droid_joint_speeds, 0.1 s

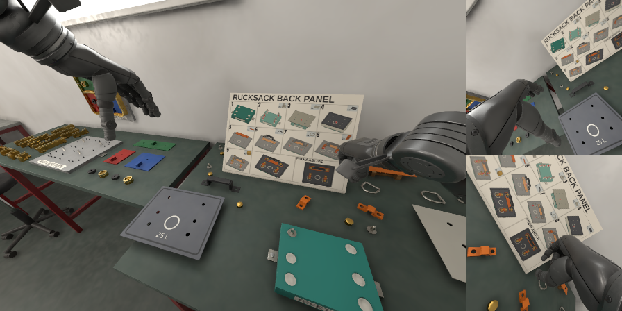R joints 91 39 -56 113 48 -91 33, 578 -150 958, 27 -18 -95, 91 38 19, 11, tips 15 29 125, 15 66 125, 6 44 74, -9 40 66, -21 39 59. L joints 12 121 40 106 113 -82 34, 415 328 1138, 0 0 -100, -100 0 0, 96, tips 15 12 123, 21 -106 124, 4 -106 125, -13 -107 122, -28 -104 102. Torso joints 157. Base. Head 18 23. Camera 187 30 1251, 77 29 -57, 31 -95 -6

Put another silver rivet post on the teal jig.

[-0.24, 0.30, 0.17, 0.18, 0.25, -0.30, 0.69, 0.89, 0.000, 0.000, 0.000, 0.000, 0.000, 0.000, 0.000, 0.000, 0.000, 0.000, 0.000, 0.000, 0.000, 0.000, 0.000, 0.02, 0.00, 0.01, -0.01, 0.01, -0.01, 0.00, 0.00, 0.000, 0.000, 0.000, 0.000, 0.000, 0.000, 0.000, 0.000, 0.000, 0.000, 0.000, 0.000, 0.000, 0.000, 0.000, -0.005, 0.000, 0.000, 0.00, 0.00, 0.00]
